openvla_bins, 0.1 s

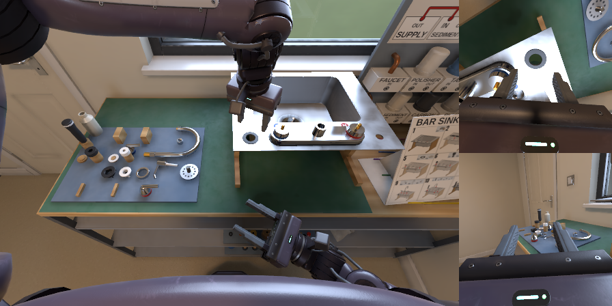R 37 149 464, -86 -49 12, 47 -70 53, 57. L 60 -81 513, 8 48 87, -87 -39 29, 58. Base. Head 0 53. Camera 645, 0 -60 -80

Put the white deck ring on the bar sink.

128 128 128 128 128 128 133 117 129 132 128 128 128 113 128 128 128 128 128
